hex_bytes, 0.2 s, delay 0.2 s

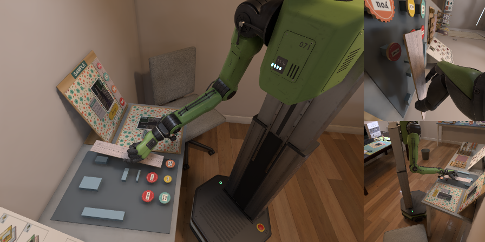R -195 684 502, -86 48 14, -16 0 -99, 35, tips 15 12 124, 15 81 125, 7 44 66, -10 41 59. Base. Camera 761, 3 69 72, 100 -4 0

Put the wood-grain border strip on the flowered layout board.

7D97506F37837F67CFC86800800800800800800800800800800800800800800800
